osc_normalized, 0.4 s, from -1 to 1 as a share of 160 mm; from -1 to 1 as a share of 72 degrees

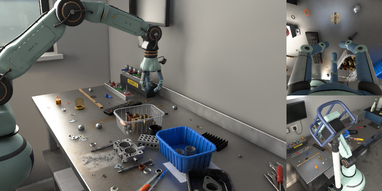R 583 -61 107, 1 1 -100, -28 -96 -1, 32, tips 0 -24 147, 21 12 146, -21 12 147. Base. Camera -55 -1033 488, 49 80 -34, 85 -52 1

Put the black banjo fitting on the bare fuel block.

[0.026, -0.392, -0.146, 0.001, 0.003, -0.487, 0.55, 0.000, 0.000, 0.000, 0.000, 0.000, 0.000, 0.000, 0.000, 0.000, 0.000, 0.000, 0.000]
